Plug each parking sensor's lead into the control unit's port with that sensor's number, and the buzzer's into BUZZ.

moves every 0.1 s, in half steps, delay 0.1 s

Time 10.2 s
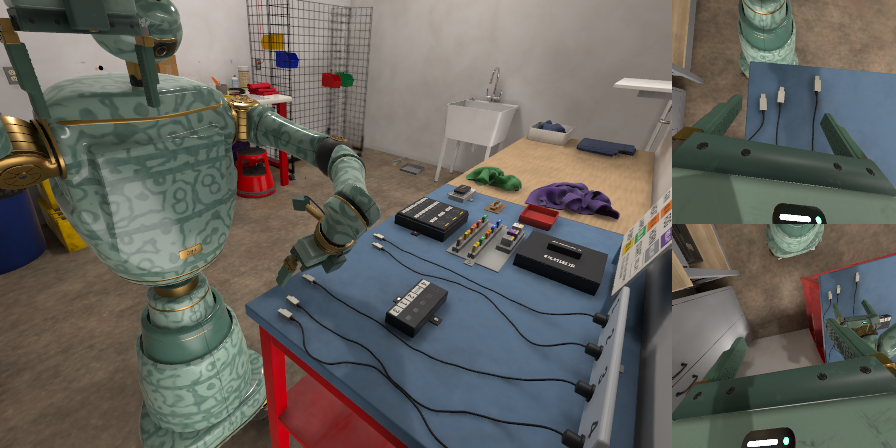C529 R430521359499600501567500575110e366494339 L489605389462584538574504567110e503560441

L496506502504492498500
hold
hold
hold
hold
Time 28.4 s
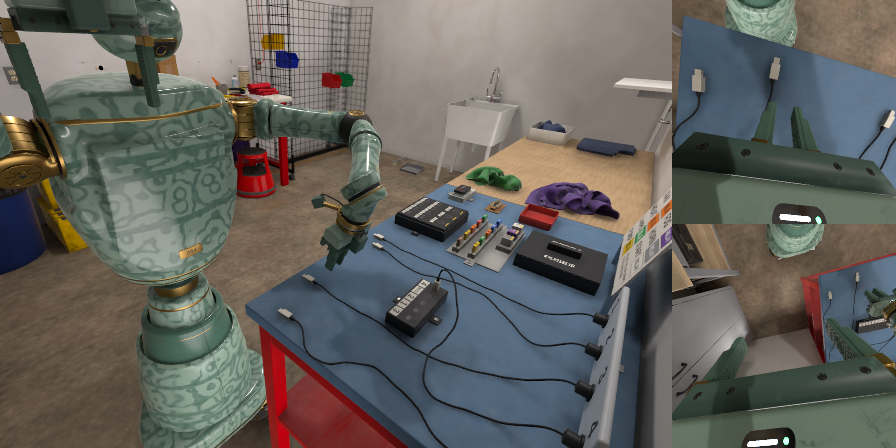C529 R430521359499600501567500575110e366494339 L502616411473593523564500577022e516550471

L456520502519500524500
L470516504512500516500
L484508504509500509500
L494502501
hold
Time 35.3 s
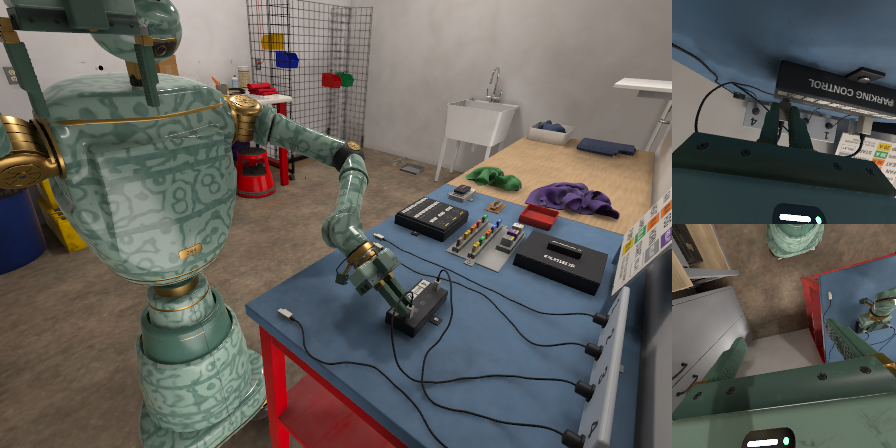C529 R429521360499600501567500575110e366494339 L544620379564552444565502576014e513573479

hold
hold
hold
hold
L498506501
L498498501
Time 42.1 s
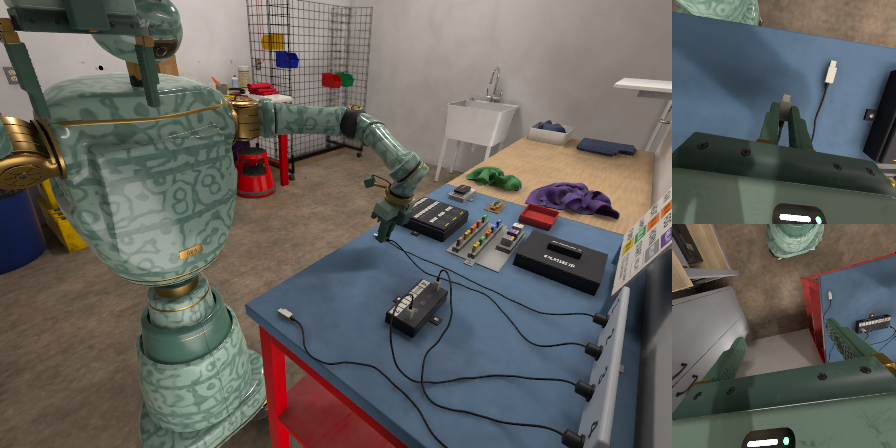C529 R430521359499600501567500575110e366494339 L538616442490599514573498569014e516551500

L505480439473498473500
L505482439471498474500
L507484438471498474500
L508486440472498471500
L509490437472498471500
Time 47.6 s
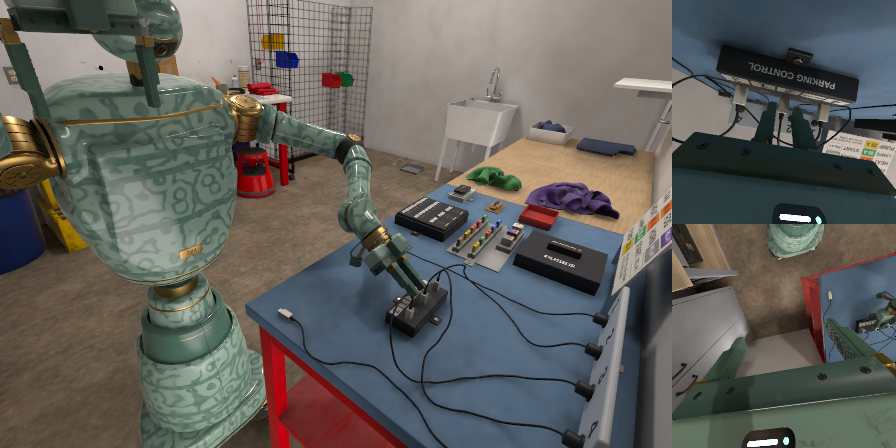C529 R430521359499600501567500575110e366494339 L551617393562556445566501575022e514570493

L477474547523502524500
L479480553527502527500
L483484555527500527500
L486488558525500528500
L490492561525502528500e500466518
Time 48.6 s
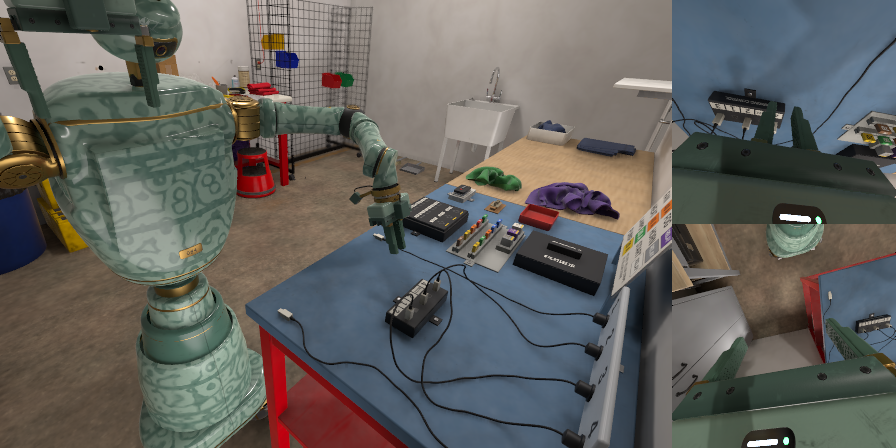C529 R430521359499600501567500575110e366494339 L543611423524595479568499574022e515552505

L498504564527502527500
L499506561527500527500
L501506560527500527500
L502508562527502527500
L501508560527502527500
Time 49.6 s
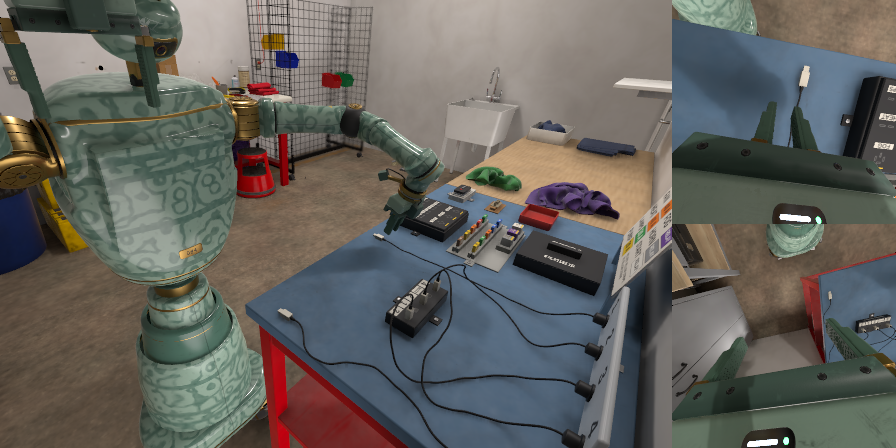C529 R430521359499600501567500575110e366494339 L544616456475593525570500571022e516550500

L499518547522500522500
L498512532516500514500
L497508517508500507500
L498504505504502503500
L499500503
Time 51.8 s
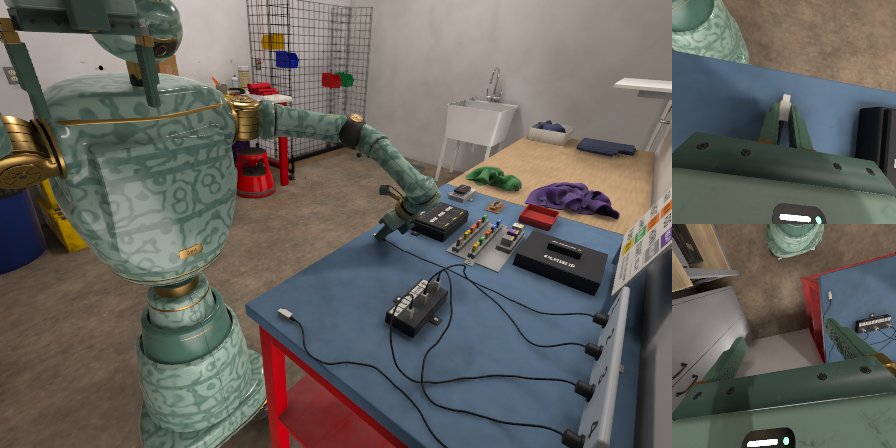C529 R430521359499600501567500575110e366494339 L539630469461584537569501572014e516557498

L498488496498500496500
L499470489494500492500
L499454476486500485500
L496450455478498478500
L495454440476498474500
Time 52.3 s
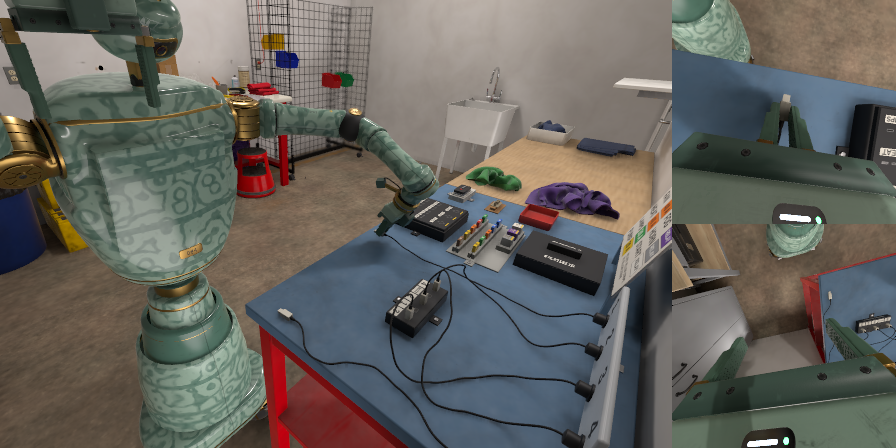C529 R430521359499600501567500575110e366494339 L539622464471591528569500572014e515553505

L496462433475498472500
L497468428473498473500
L497474428472500471500
L497478426472500471500
L497480423472498471500
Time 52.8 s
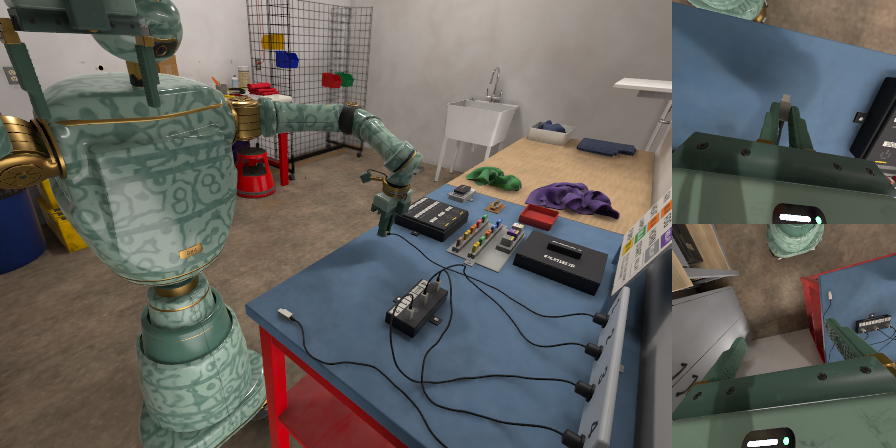C529 R430521359499600501567500575110e366494339 L538614446493599508568499573014e514550508

L499484422473498473500
L500486424473500473500
L500488424472500471500
L501490421472498471500
L503494420472498471500e506506477
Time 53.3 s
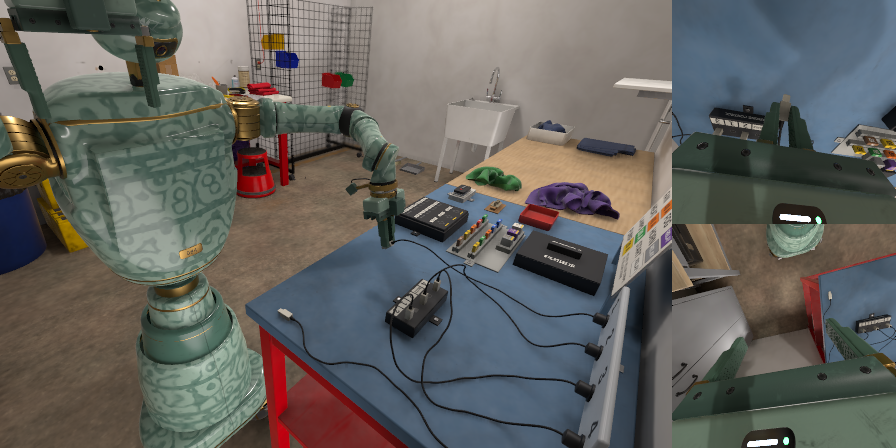C529 R430521359499600501567500575110e366494339 L538610423522596481567500574014e515552505

L506496423474498470500
L508498422474500470500
L510500421474500470500
L514502424474498470500
L519506426472498471500
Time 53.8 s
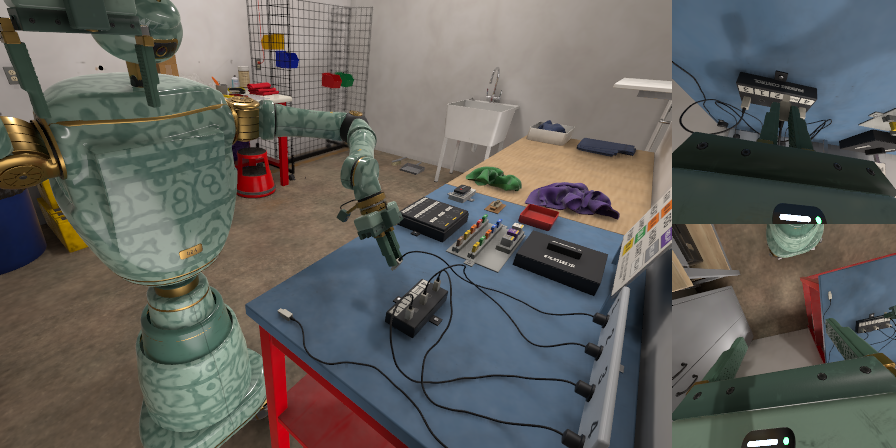C529 R430521359499600501567500575110e366494339 L540609404543582462566500575014e516555498

L524512428471498470500
L531518433473498469500
L532520444478500473500
L529520463484500481500
L520516481490500489500
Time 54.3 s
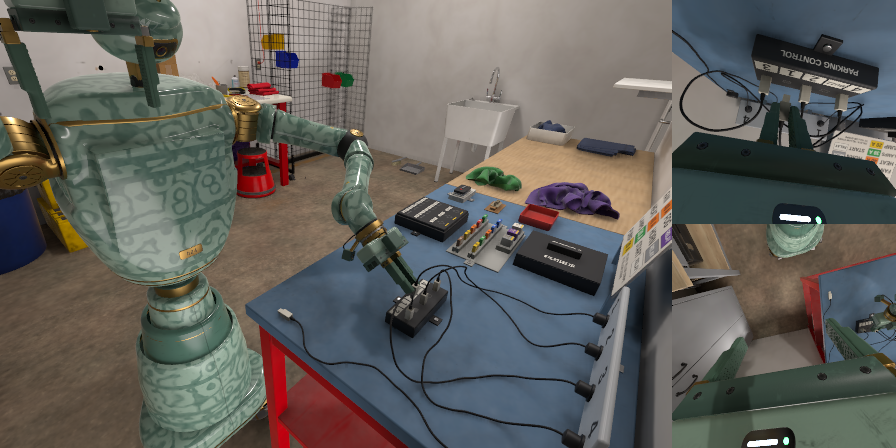C529 R430521359499600501567500575110e366494339 L547613386561558446565501576014e515566487

L509512496
L503506501
L501504502499498498500
L501502502
hold
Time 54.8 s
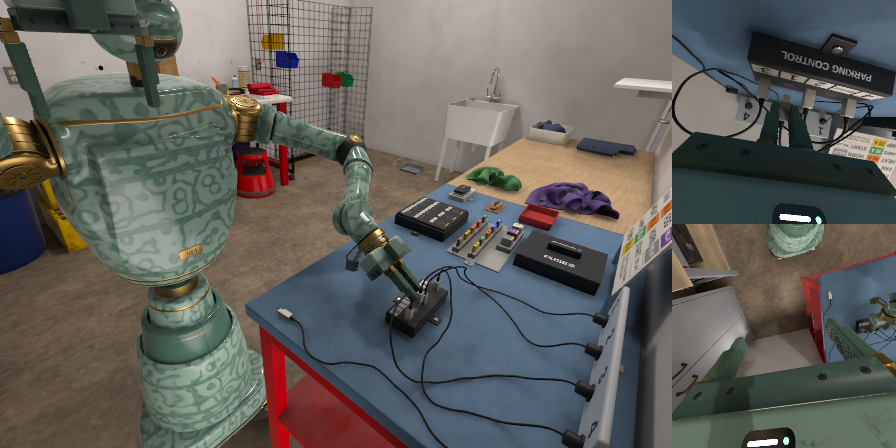C529 R430521359499600501567500575110e366494339 L549615384563553444565502576014e515570486

hold
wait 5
L496508500503502501500
L494514501e500498496
L496514500
L498510501
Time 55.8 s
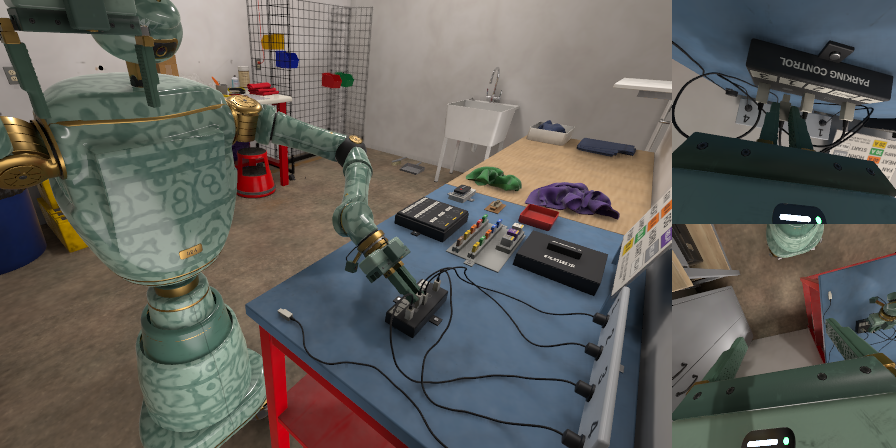C529 R430521359499600501567500575110e366494339 L549617385563554445566501576014e514569485

L498510501
L498512501
L498514501
L498518501
L498522501
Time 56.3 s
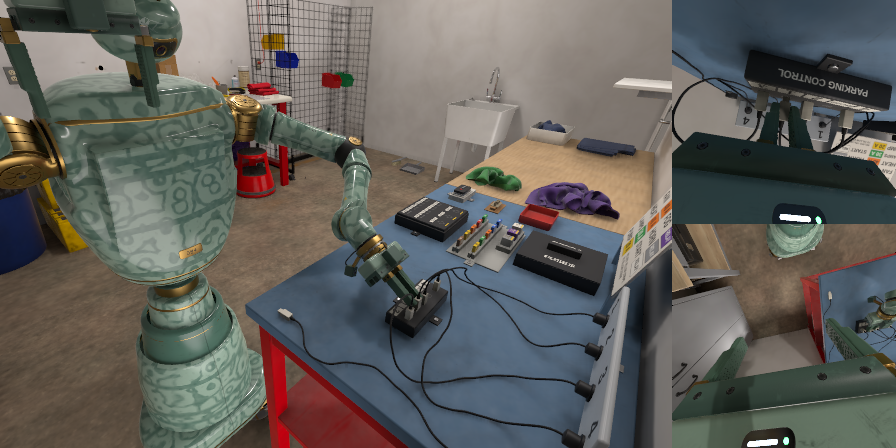C529 R430521359499600501567500575110e366494339 L549619385563554444566501575014e514571485

L498526501
L498526501
hold
hold
hold
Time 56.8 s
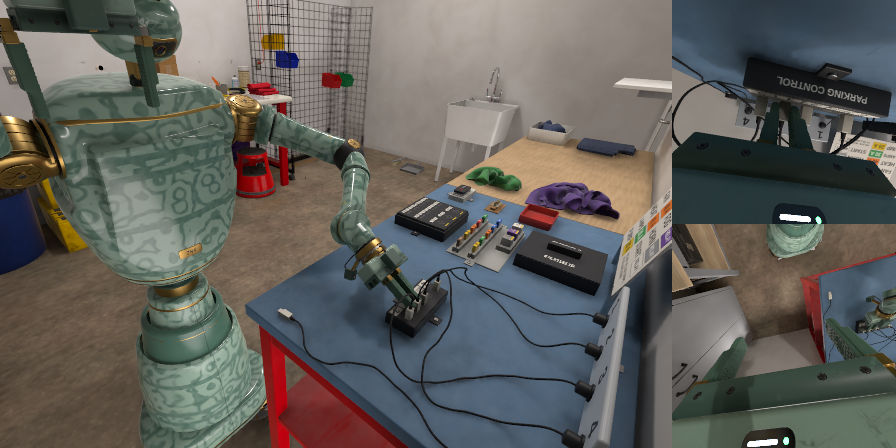C529 R429521359499600501567500575110e366494339 L549621385564552444565501576014e514572485

L500506500
L500498500
L498496501
hold
hold
L498496501500500500510
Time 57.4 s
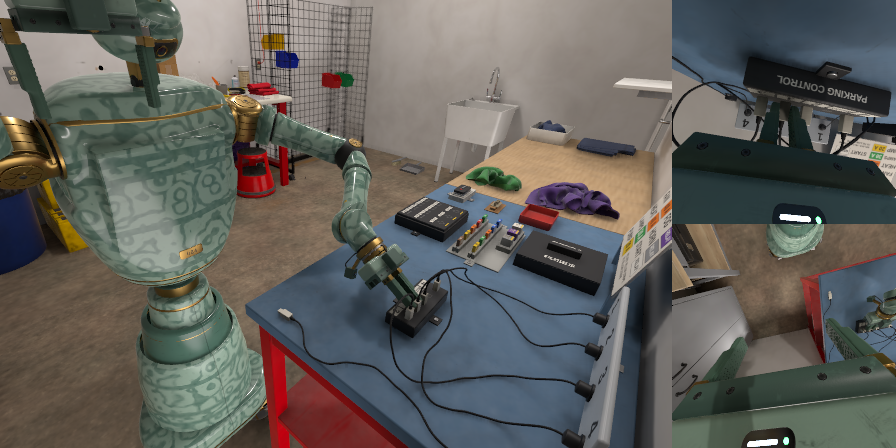C529 R430521359499600501567500575110e366494339 L549621385563554445566501575014e514572485

L498496501500500500508
hold
hold
L497498504
L486484512
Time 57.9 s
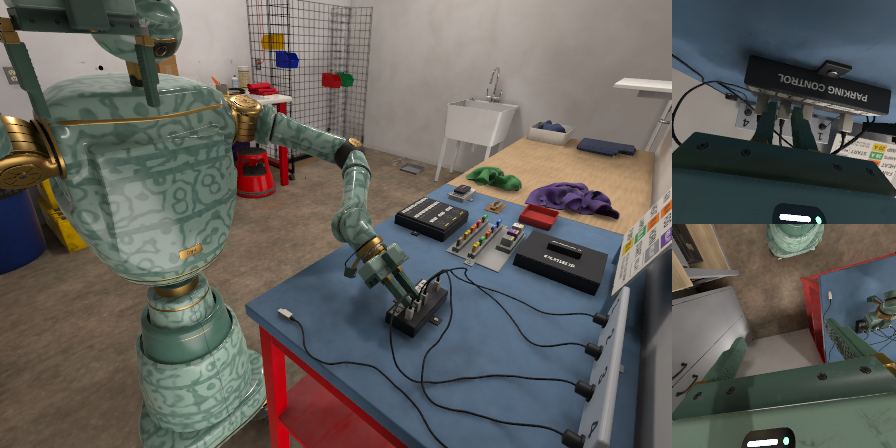C529 R430521359499600501567500575110e366494339 L548620385563555445566501575022e514571485

L470472521504500504500
L462468523512500514500e509466513
L459472521518500522500e511456499
L455478513522498527500
L451482509524498530500
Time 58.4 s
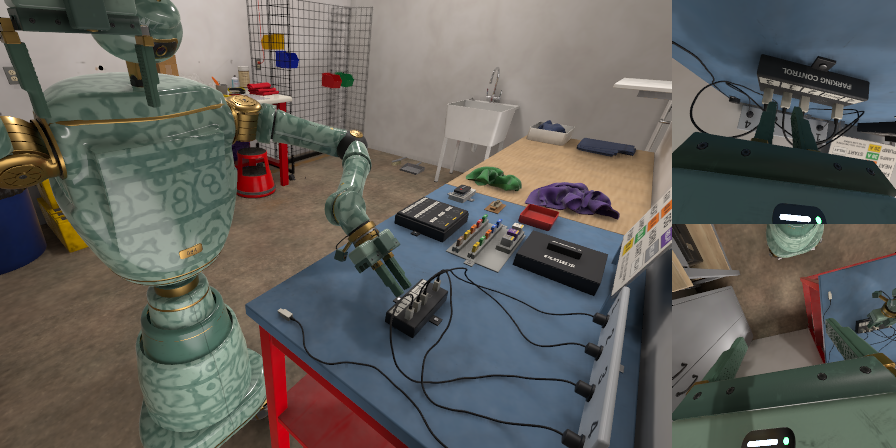C529 R430521359499600501567500575110e366494339 L540614390556566450565502576022e516563487

L448486503524498530500
L446488500525500528500
L445492498526500530500
L446494495524498530500
L447496493523498529500
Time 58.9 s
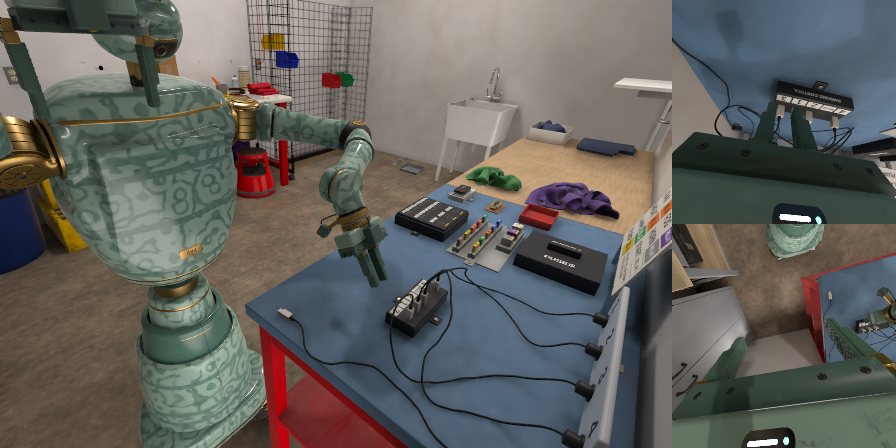C529 R430521359499600501567500575110e366494339 L527611390538586466564502576022e517557480

L447500493523498529500
L446502491523498529500
L446502491523500529500
L447504488523500529500
L447506488523498529500
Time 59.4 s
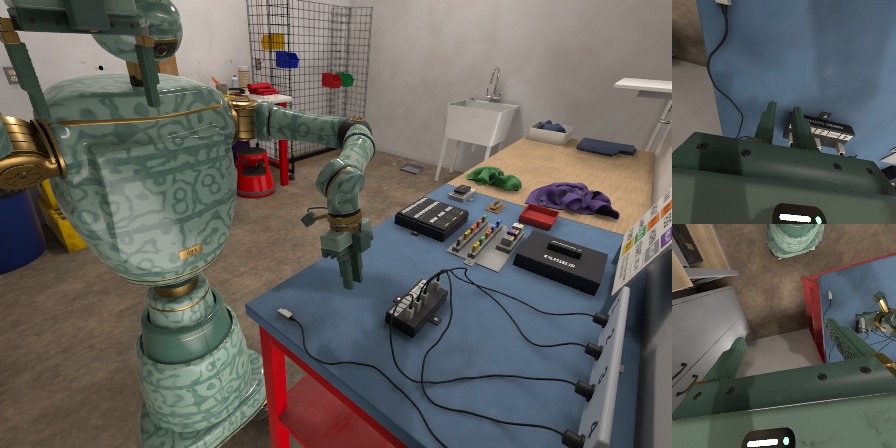C529 R430521359499600501567500575110e366494339 L512611388511599489563502578022e514552464

L447508488523498529500
L449510487523500529500
L449512487523500529500
L450512489523498529500
L450514489522498527500
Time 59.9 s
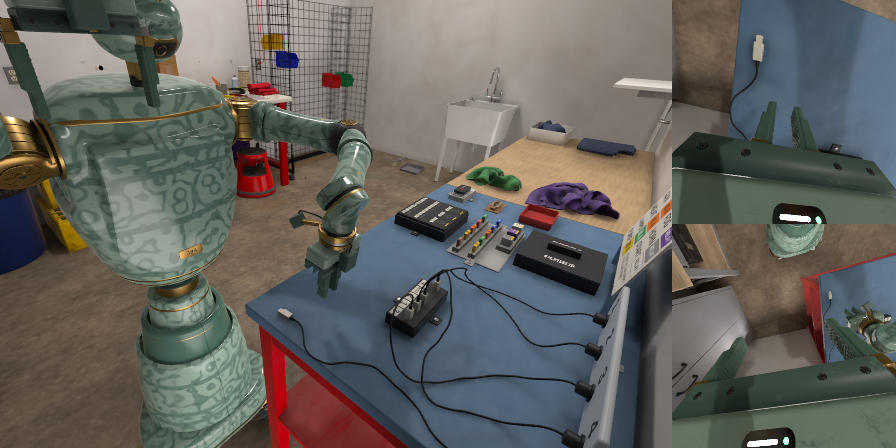C529 R430521359499600501567500575110e366494339 L498614384484598511562501579022e508553449

L450516489522498527500
L450518489522498527500
L455520491522500527500
L466516495517500521500
L479512497511500513500
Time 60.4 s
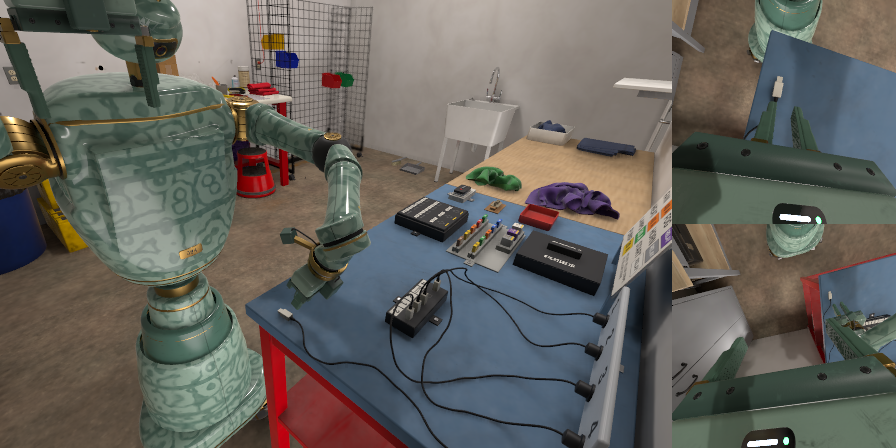C529 R430521359499600501567500575110e366494339 L486619382460586531561500579022e498559434

L491506500
hold
hold
hold
hold
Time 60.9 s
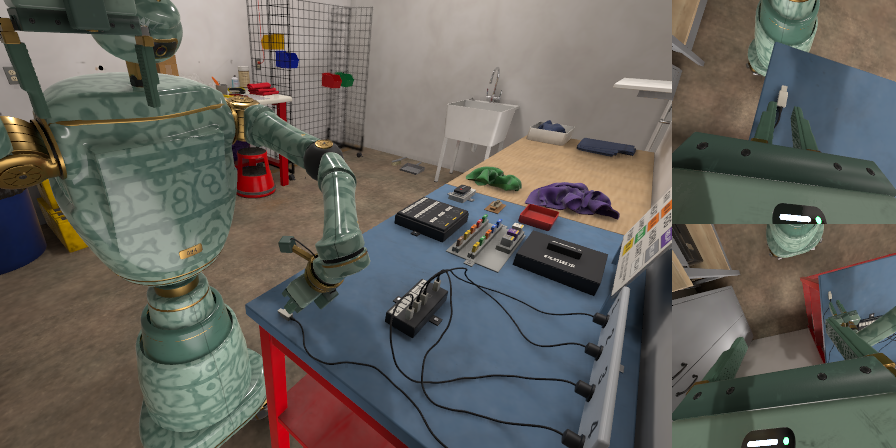C529 R430521359499600501567500575110e366494339 L484620381457584533561499579022e497560433

L489518505498498501508
L481536512
L480538514501498502500
L484532512
L487522509
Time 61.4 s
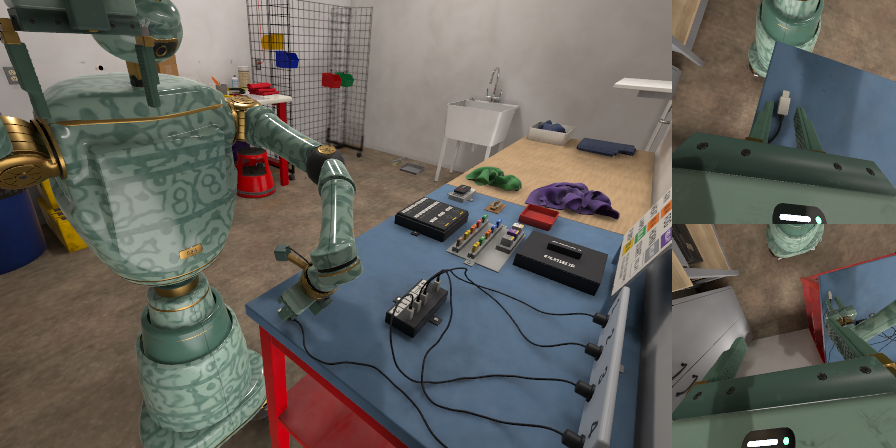C529 R430521359499600501567500575110e366494339 L480627383456584533560500580030e498563435

L492512506
L497504504
hold
hold
L498500501498500501470
hold
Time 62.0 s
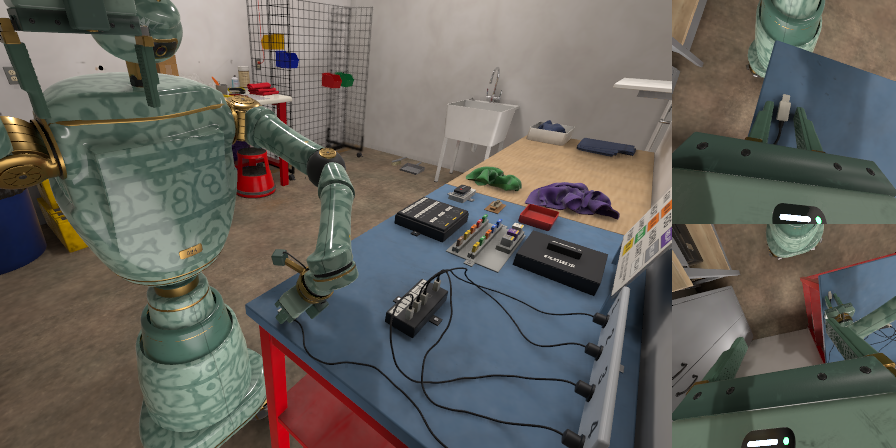C529 R430521359499600501567500575110e366494339 L479630384456584533560500580030e498565436

hold
L500498500
L503488501498500496500
L509468504493500490500
L523456511488500484500
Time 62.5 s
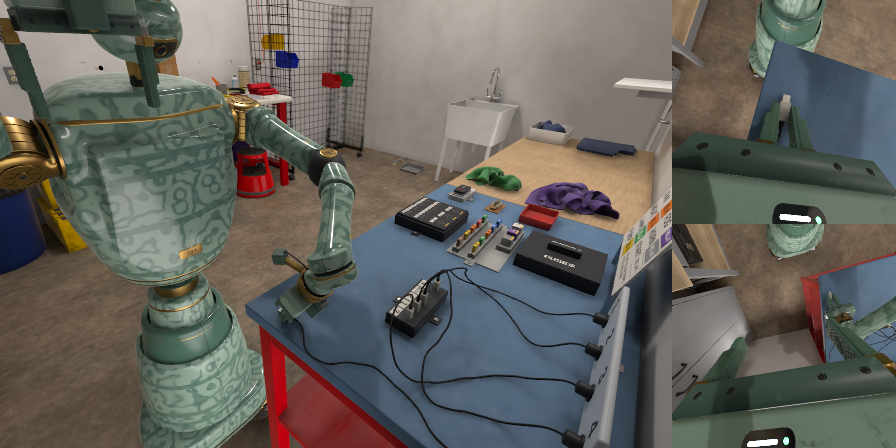C529 R430521359499600501567500575110e366494339 L480628385457585531560501580014e501563439

L539452516481500476500
L553456521477500471500e544468565
L561462523477502471500
L563468524477502471500
L566474525477502471500
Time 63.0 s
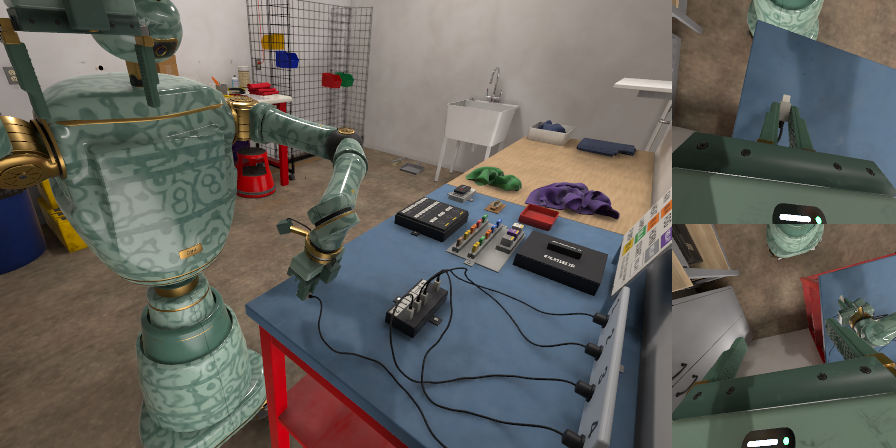C529 R430521359499600501567500575110e366494339 L491618389477596515560502580014e510556452

L568478524476500470500
L568482524476500470500
L570484523476502470500
L572486522477502471500
L571488521477500471500
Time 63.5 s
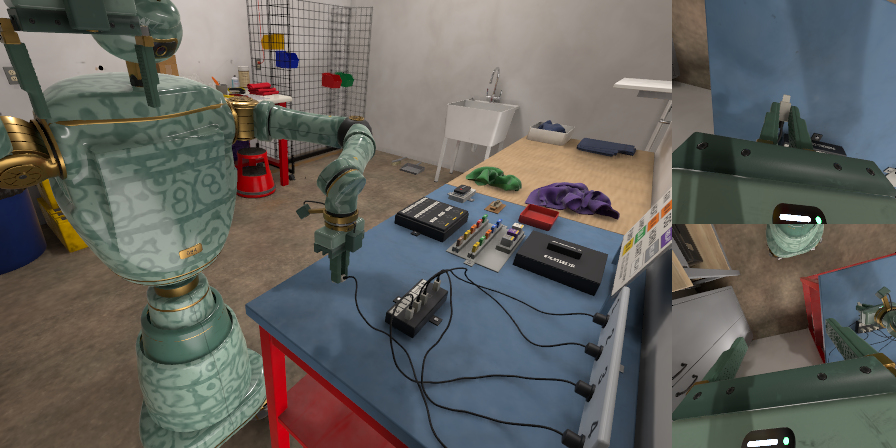C529 R430521359499600501567500575110e366494339 L509612395505600493562503579014e516553471

L571490521476500470500
L572494518476502470500
L573496517476502470500
L574496514476500470500
L573500513476500470500
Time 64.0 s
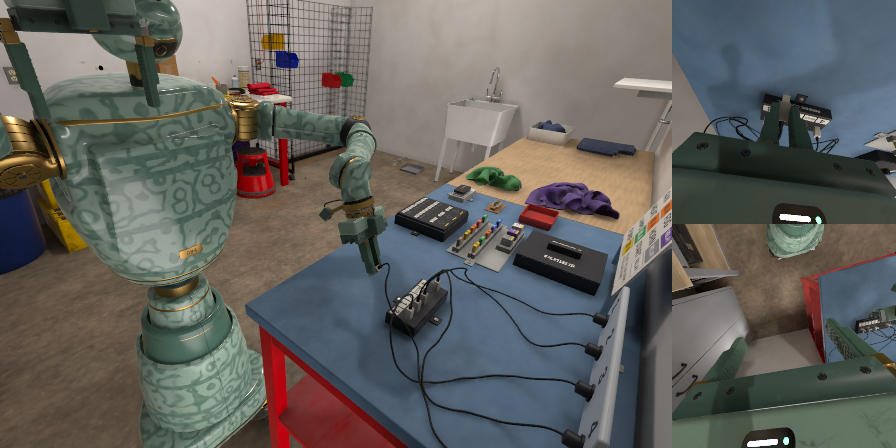C529 R430521359499600501567500575110e366494339 L529610400531591471563503577014e517557488

L575504507476502470500
L574506501475502468500
L572512493475500468500
L571518485476500470500
L556520479478502473500
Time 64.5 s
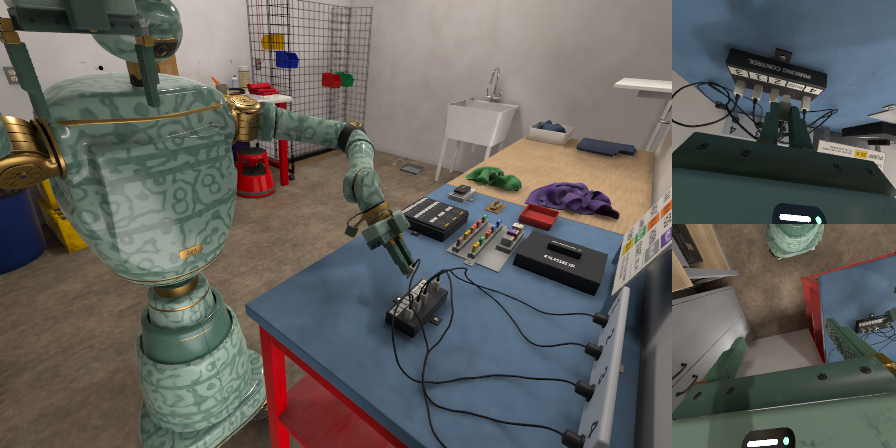C529 R430521359499600501567500575110e366494339 L549611401554570452565502576014e515563499

L538518479483502479500
L521514485489500487500
L507510492
L501506497
hold
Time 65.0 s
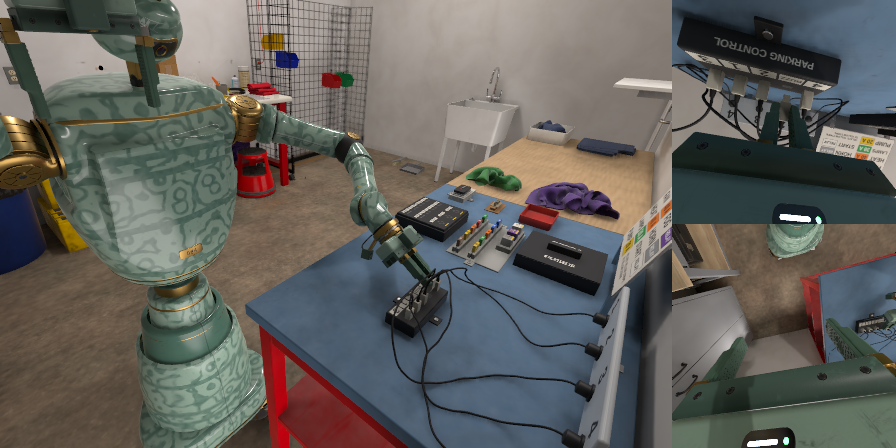C529 R430521359499600501567500575110e366494339 L559616397563554444566502575014e513570497

hold
hold
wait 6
L499504498
L498510496
L499510498
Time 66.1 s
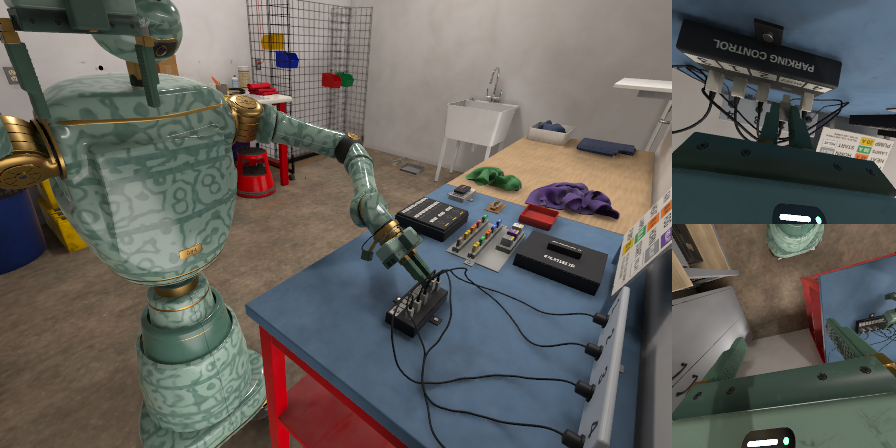C529 R430521359499600501567500575110e366494339 L559616396563554444565502576014e513571497

L500508500
L498510501
L498512501
L498514501
L498516501
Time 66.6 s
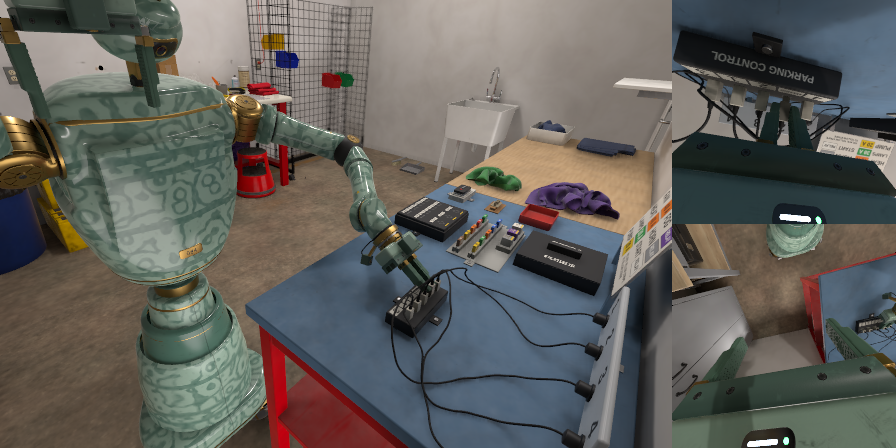C529 R430521359499600501567500575110e366494339 L559619396563554444565502576014e513572496

L498520501
L498524501
hold
hold
hold
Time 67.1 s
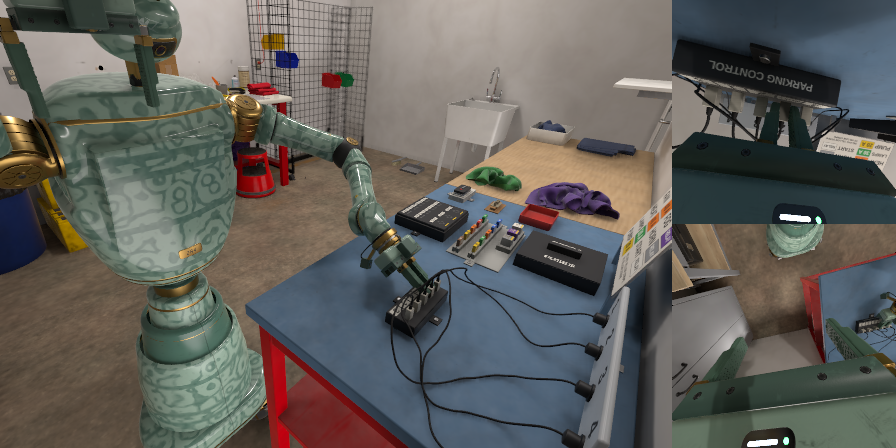C529 R429521359499600501567500575110e366494339 L559621396564552444565501576014e512574496

L498506501
L498498501
L498496501
hold
hold
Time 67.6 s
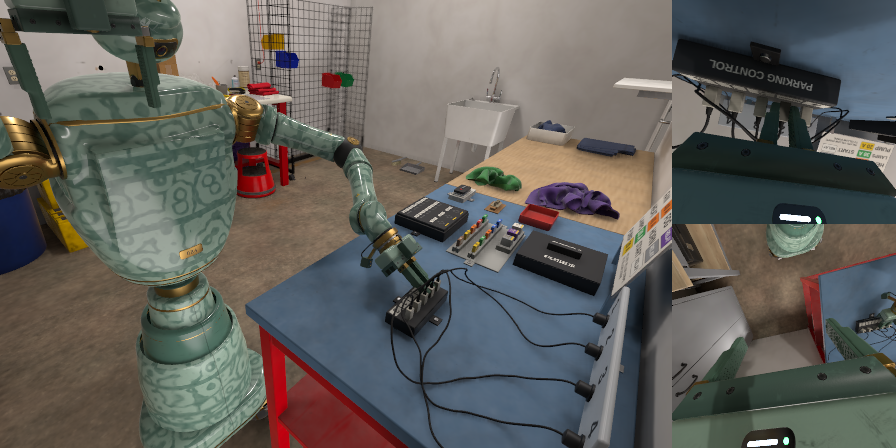C529 R430521359499600501567500575110e366494339 L559621396563554444565502576014e513573496

L498496501500500500510
L498496501499500498508e502492499
Le502492499
hold
L494494505
L481480516
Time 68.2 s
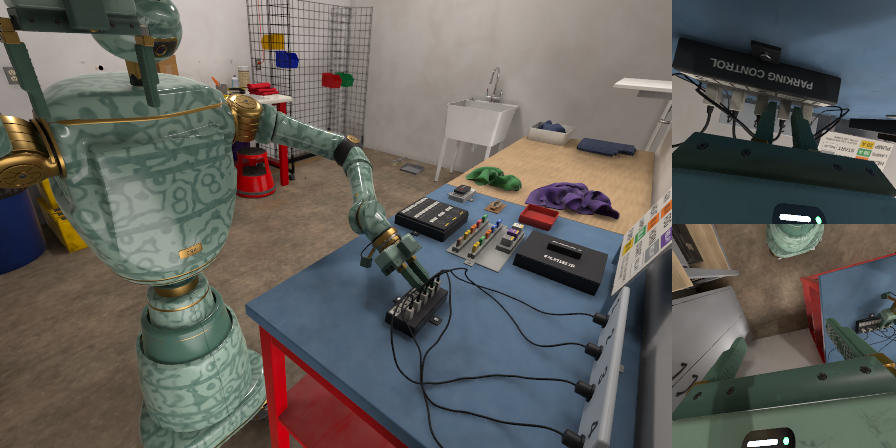C529 R430521359499600501567500575110e366494339 L559620396564553444565501576022e513572496

L467462528
L455444540
L451434545
L450430543
L454434538
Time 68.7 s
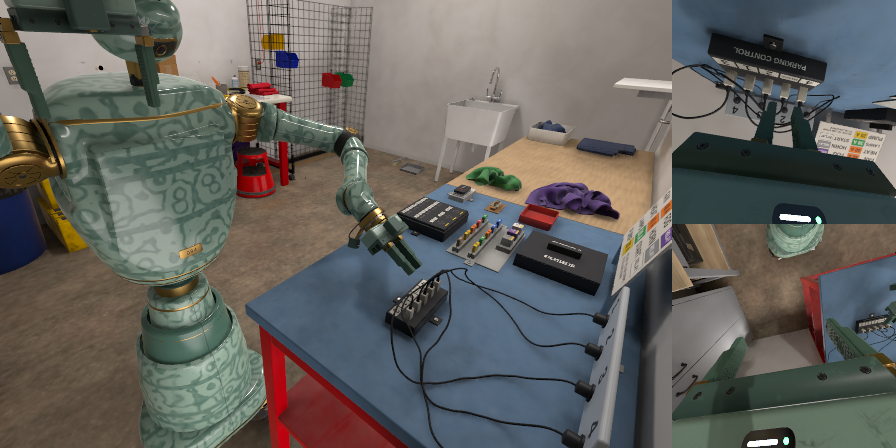C529 R430521359499600501567500575110e366494339 L550609404564553444566501576022e512567506

L466448530
L480468519
L492486506
hold
hold
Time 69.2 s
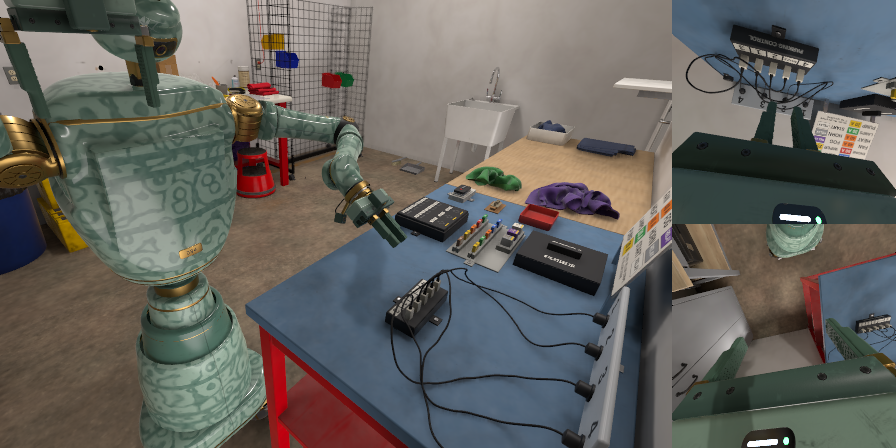C529 R430521359499600501567500575110e366494339 L542598411563553444566501576022e510562513

hold
hold
hold
hold
hold
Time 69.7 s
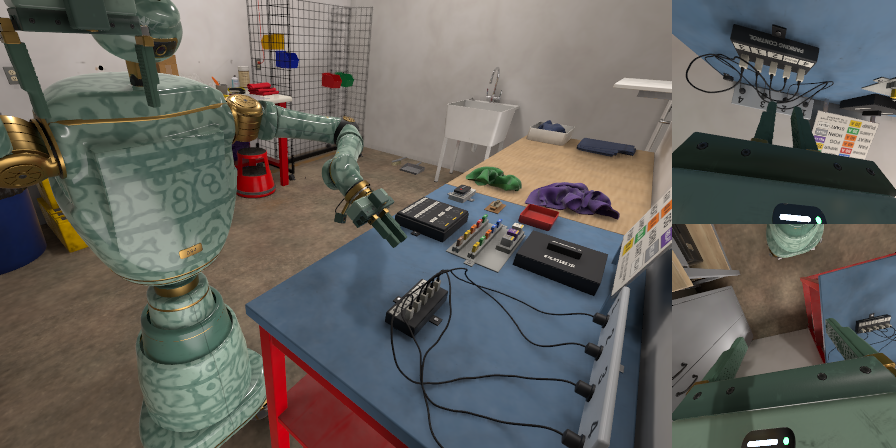C529 R430521359499600501567500575110e366494339 L542598411563553444566501576022e511562513

hold
hold
hold
hold
hold
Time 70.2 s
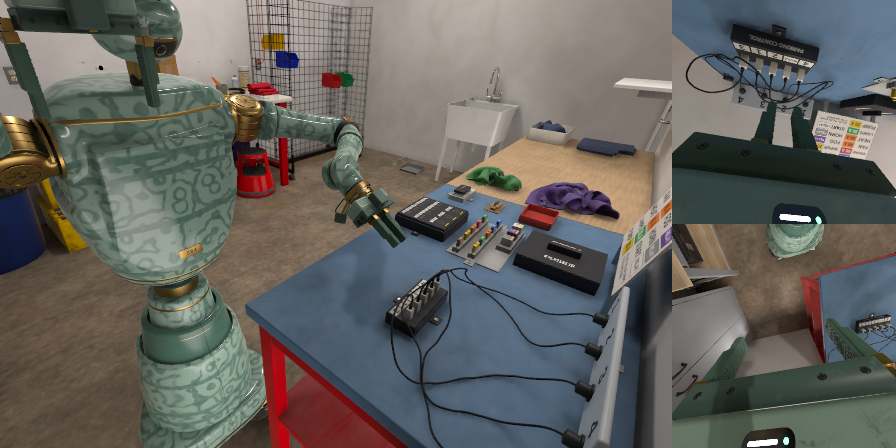C529 R430521359499600501567500575110e366494339 L542598411563553444566501576022e511562513

done
